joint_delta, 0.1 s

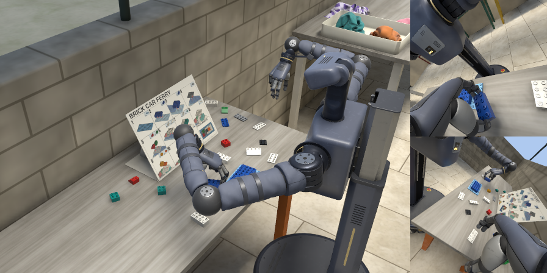R joints 48 100 -37 105 134 -86 -69, 357 -420 162, 0 0 -100, 18 98 0, 77, tips 15 1 125, 24 93 125, 6 93 125, -10 40 66, -21 39 60. L joints 81 46 -76 99 121 -108 -100, 414 202 79, 1 1 -100, 94 33 1, 57, tips 16 -11 124, 24 -84 125, 6 -84 125, -10 -43 56, -22 -42 51. Torso joints 505. Base. Camera -128 1362 1177, 36 -74 -57, -90 -44 0

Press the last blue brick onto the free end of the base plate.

R500499502499500498501501t500500500i500500500r500500499l500500500 L565456411562535523452485t504459489i498523496m500520495r500500500l501500500 T499 B500500500
